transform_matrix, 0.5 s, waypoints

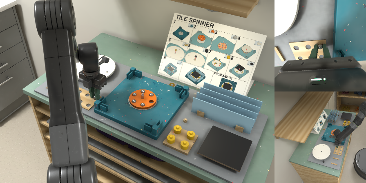R 513 314 31, 0 0 -100, 0 -100 0, 17. Base. Camera -212 -374 888, 64 41 -65, 53 -85 -1
matrix: 1.000 0.005 -0.002 0.513 0.005 -1.000 0.000 0.314 -0.002 0.000 -1.000 0.031; gripper: 0.017
base: 0.000 0.000 0.000

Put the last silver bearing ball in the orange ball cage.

matrix: 1.000 0.005 0.000 0.515 0.005 -1.000 0.002 0.306 0.000 -0.002 -1.000 0.071; gripper: 0.000
